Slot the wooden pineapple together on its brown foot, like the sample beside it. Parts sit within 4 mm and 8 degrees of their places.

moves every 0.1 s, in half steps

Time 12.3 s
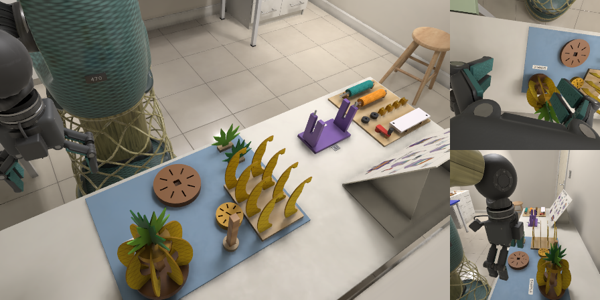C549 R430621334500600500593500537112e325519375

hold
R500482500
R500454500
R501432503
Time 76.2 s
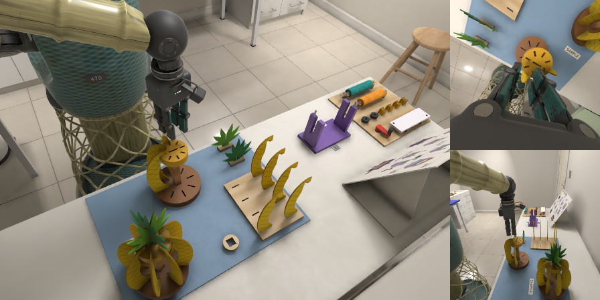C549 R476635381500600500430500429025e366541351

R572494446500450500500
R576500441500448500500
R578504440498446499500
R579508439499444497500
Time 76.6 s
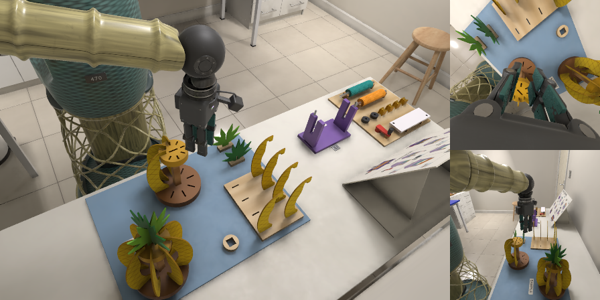C549 R495635366499600500468500405025e378552345

R582510438499444497500
R581510435498444499500
R579512439498444499500
R578514442499446497500
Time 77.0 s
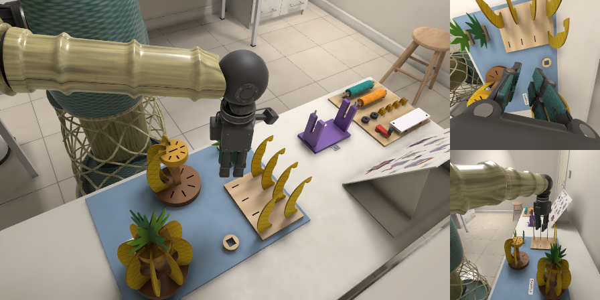C549 R513637353499600500511501401025e392565343

R575514443499448497500
R567514446498454499500
R562512453498458499500
R552512461498464499500
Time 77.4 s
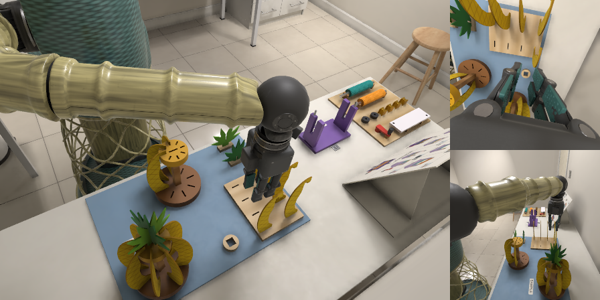C549 R527640341499600501544501410025e406576344

R539512471498472499500
R522510484
R509508495497496497500
hold
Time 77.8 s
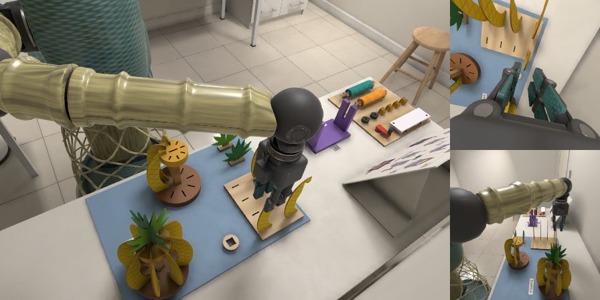C549 R531642338500600500553500415025e411580346

hold
hold
hold
R500520500
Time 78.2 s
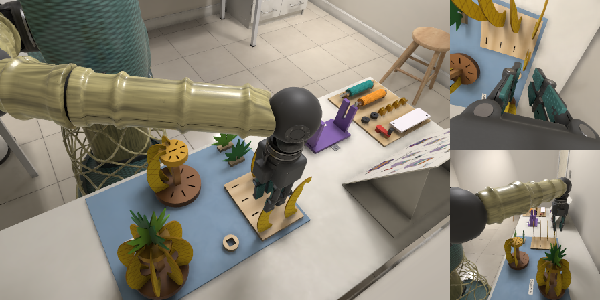C549 R531642338501600499553499415025e411580346

R500542500
R501558498
R500560496500502500500
R499550497
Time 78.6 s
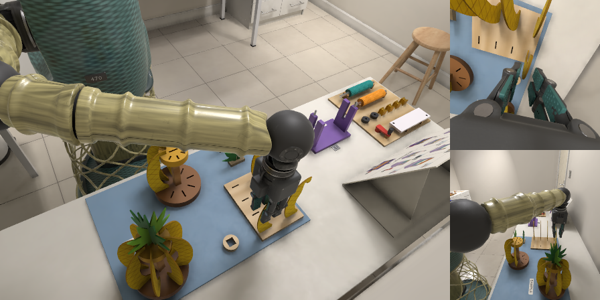C549 R531655338500600500552500414025e411585344

R500534500
R500520500
R500510500500500500475
hold
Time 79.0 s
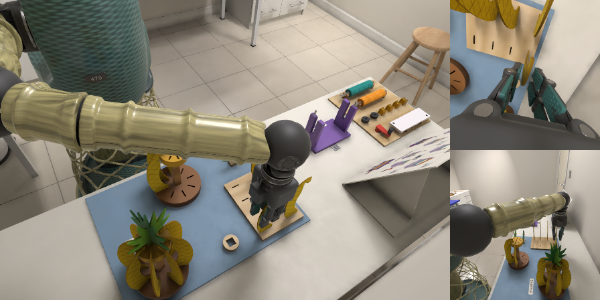C549 R531659337500600500552500414017e411588343

hold
hold
hold
hold
R500478500
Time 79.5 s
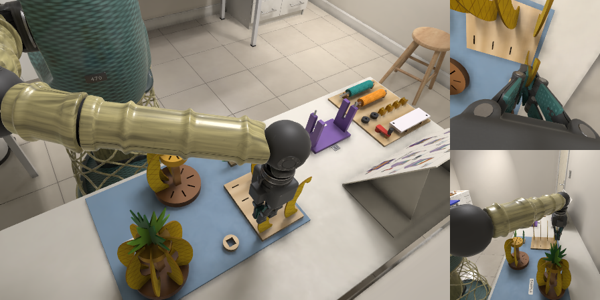C549 R531659337500600500552500414002e411588343

R497460501500498500500
R478458506500492500500
R455470509500484500500
R435480509500478500500
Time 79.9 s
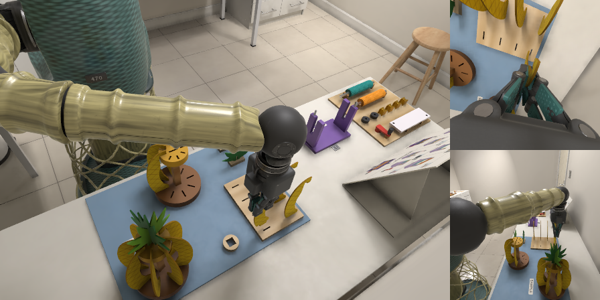C549 R526651338501600499557499418002e406583342

R425486511502472501500
R416492513502468501500
R408496516501466503500
R402498519501464503500
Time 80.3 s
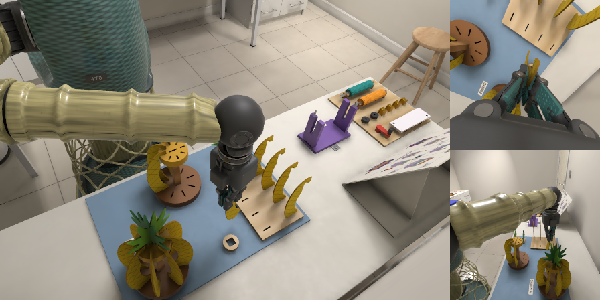C549 R508649341501600499575499434002e388580335

R402502519501462503500
R403506517501462503500
R405506517502464501500
R411506518504468502500
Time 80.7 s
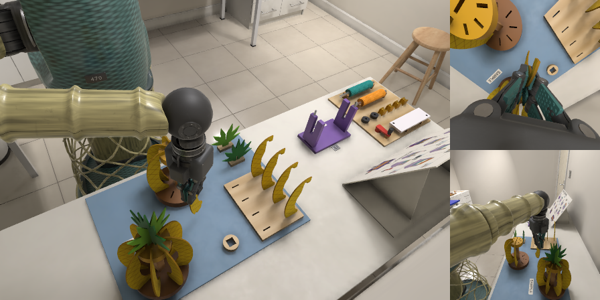C549 R487650345501600499590498457002e367580330

R420508519501470503500
R435508520501474503500
R451508518501480503500
R474504515
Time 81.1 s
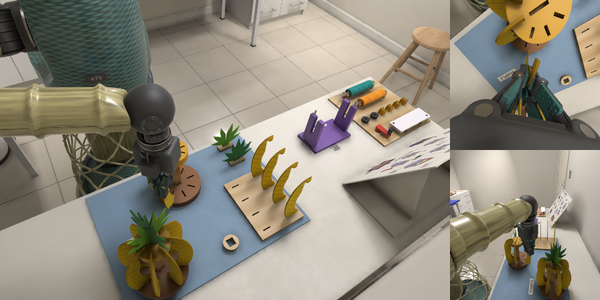C549 R472651349501600499597499476002e354581328

R494502513502496501500
hold
hold
R499500502
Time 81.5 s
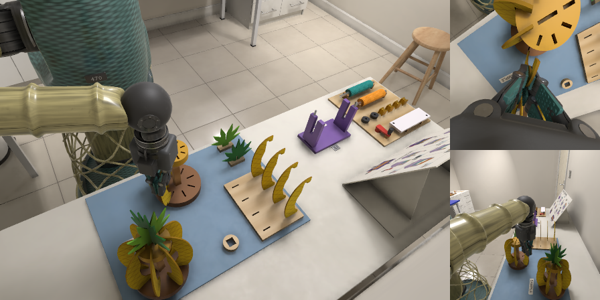C549 R471652350500600500597500477002e353581328

hold
hold
hold
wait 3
R503500512498500499500
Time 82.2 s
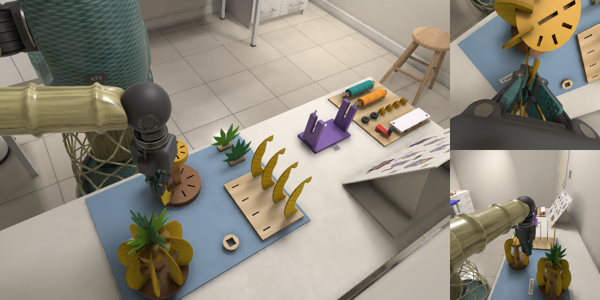C549 R471652351500600500597500477002e353581328

R506502527
R507502529
R506502522
R502502510
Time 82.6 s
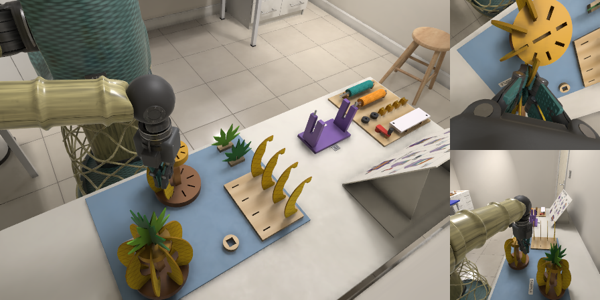C549 R472652356501600499597499477002e356580329

R501504503
R500508500
R500508500
hold
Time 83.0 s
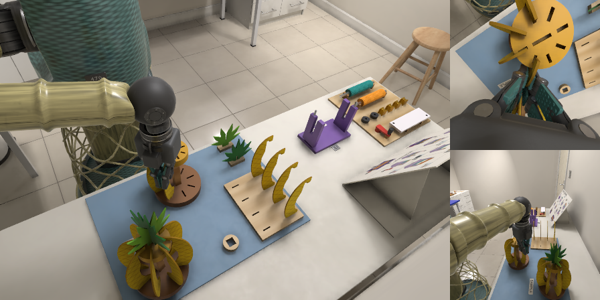C549 R472654356501600499597499477002e356580328

R499502502
hold
hold
hold
R502502501498500499500
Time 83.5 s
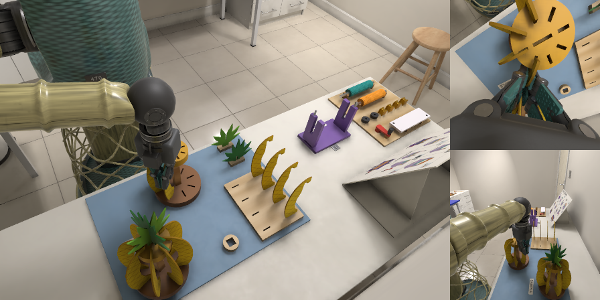C549 R472654356501600499597499477002e356580328

R501506503
R499508502
R500506500
R500506500
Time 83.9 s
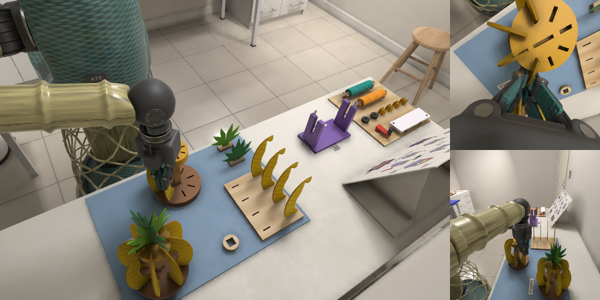C549 R472655357501600499597499477002e356581328

R502506501
R502504501
hold
hold
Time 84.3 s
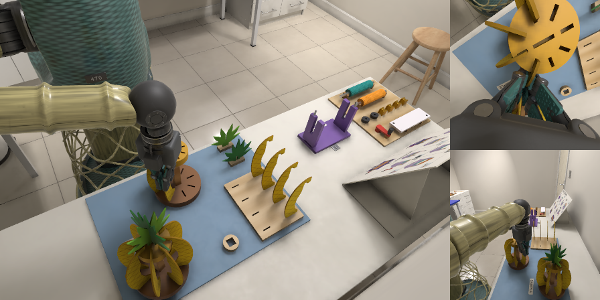C549 R472656357501600499597499477002e356581328

R500500500500500500510
R500500500500500500507
hold
hold
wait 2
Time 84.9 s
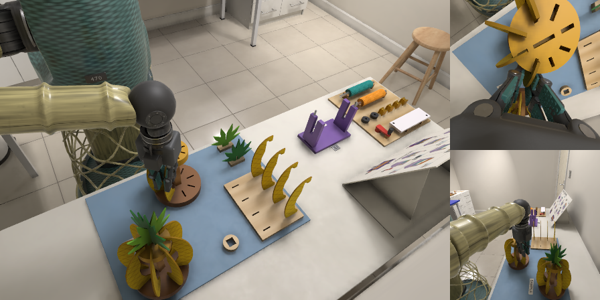C549 R472656357501600499597499477013e356581328

R500478500e496498500
R499456497
R498438495
R502430496500502500512
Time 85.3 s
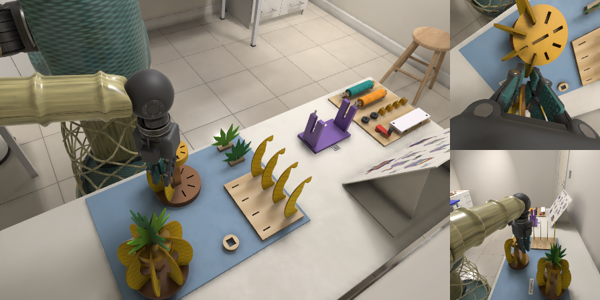C549 R472648356501600499597498477013e355578329

R518436504500508500500
R537450516500516500500
R555466524500522500500
R570478530500528500500
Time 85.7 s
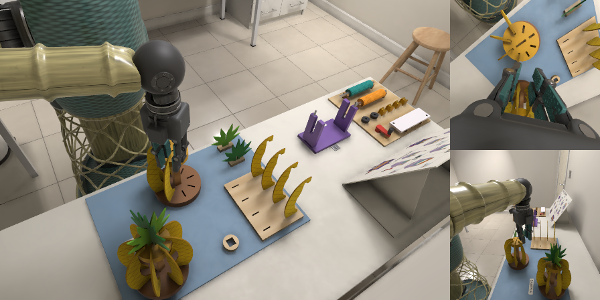C549 R477637358501600499595498469025e361571332

R581490535500532500500
R588498538500534500500
R591506542500534500500
R593510543500536500500
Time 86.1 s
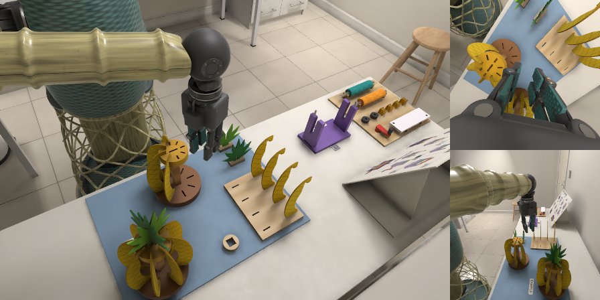C549 R498635367500600499583499444025e382567339

R593512541501536498500
R592512540501534498500
R586514538501532498500
R579516534499530497500
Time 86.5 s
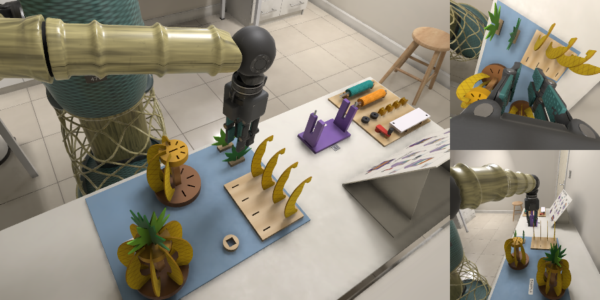C549 R518638376500600500565500424025e402566347

R566516529499526497500
R551514522501520498500
R527512512501510498500
R507510503
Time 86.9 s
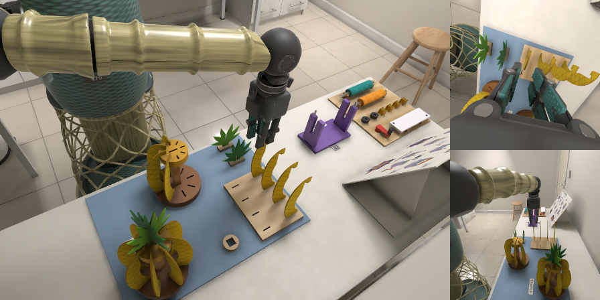C549 R530642381500600500552500415025e413568353

R498504499498500499500
hold
hold
hold
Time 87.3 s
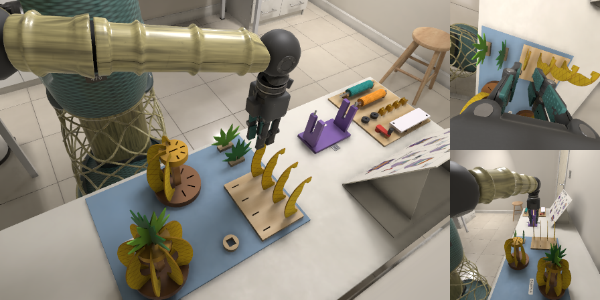C549 R530642381500600499552499415025e414568353

R500520500
R500540500
R501556498
R502560496
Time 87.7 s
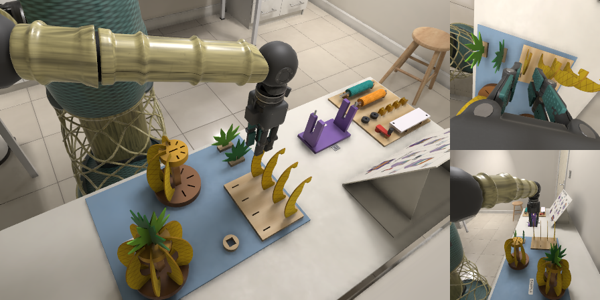C549 R530650381500600499553499415025e415572352

R500550500
R500534500
R500518500
R500510500500500500475
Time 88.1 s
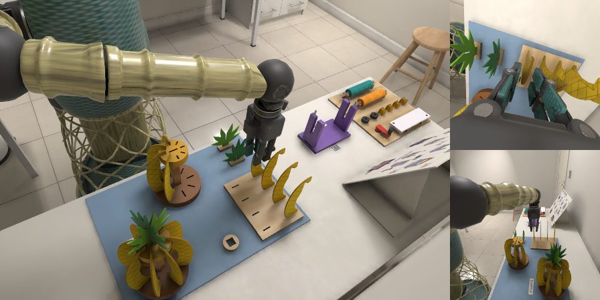C549 R530658381500600499552499415025e416576351

hold
hold
hold
hold
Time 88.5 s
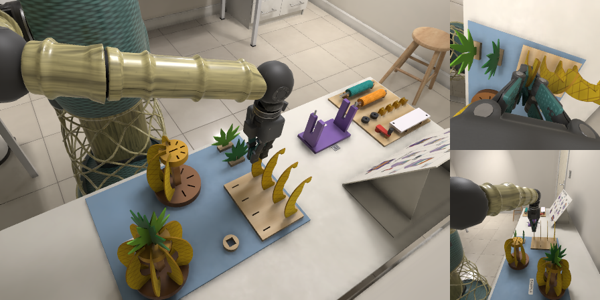C549 R530659381500600500552500415002e416576351

hold
hold
hold
R500478500
R497458501500504500500
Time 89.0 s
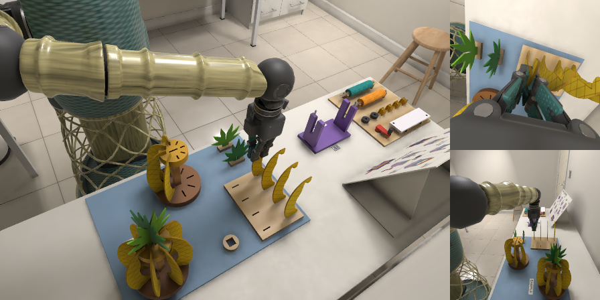C549 R530656380500600500552500415002e416575351

R483458504500520500500
R469470506500540500500
R455480509500558500500
R446486509500572500500
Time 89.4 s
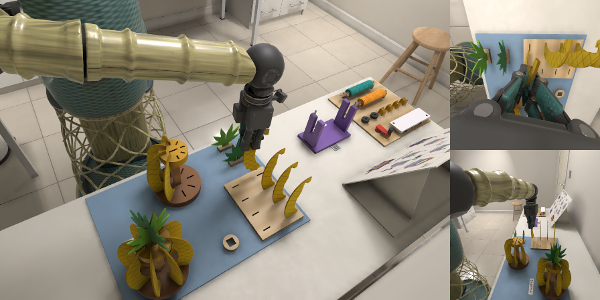C549 R522650382500600499519499402002e410567351

R440490513500580500500
R436494516500586500500
R433498519502590501500
R431500522502592501500
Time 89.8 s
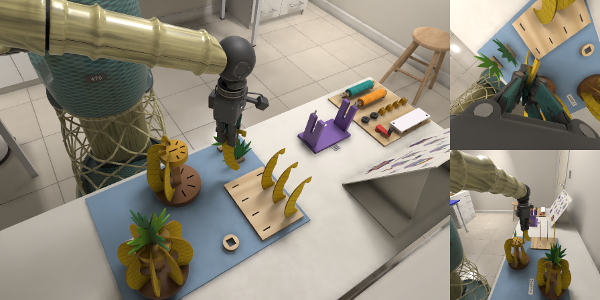C549 R507649386500600500454500411002e399554353

R434500526500592500500
R435502528500590500500e465428541
R439504530502590501500e470428548
R442504527502590501500
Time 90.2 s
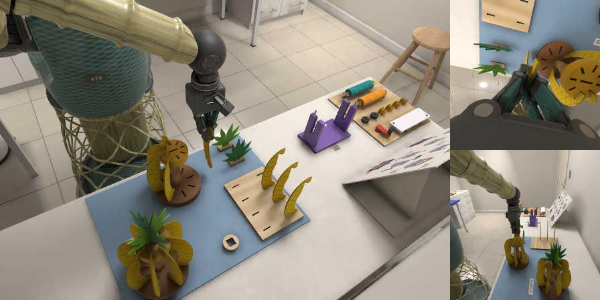C549 R493650392501600500408500462002e391538362

R448504525500584500500
R453504523500576500500
R460504517500566500500
R469504511500552500500
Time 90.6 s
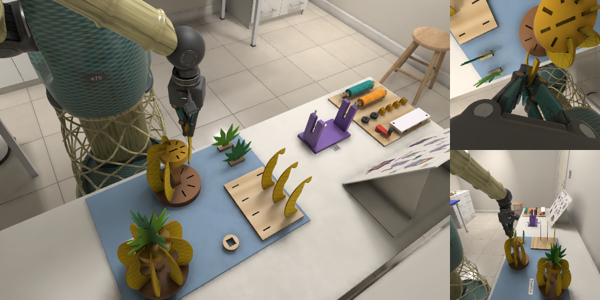C549 R483651396501600499401501516002e387525374

R480504500502528501500
R492502492
hold
hold
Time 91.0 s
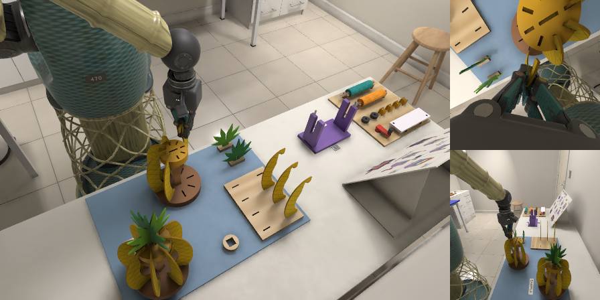C549 R481652395501600501403500523002e386524375

hold
R500498500
hold
hold
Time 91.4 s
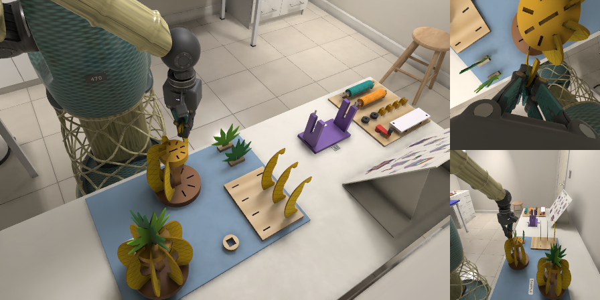C549 R482651395500600500403500523002e386523375

hold
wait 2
R497504488
R494508473502500501500
R493508471
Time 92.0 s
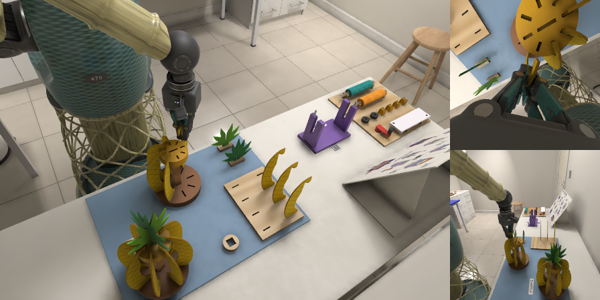C549 R481652392500600501403500523002e385525373

R493504477
R496502489
R500504500
R502508501
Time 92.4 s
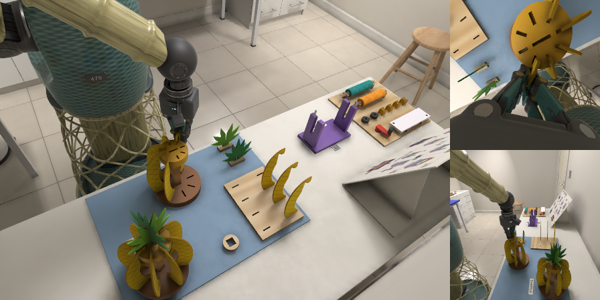C549 R480653389500600501403500523002e384526371

R500510500
hold
hold
hold
R500502500
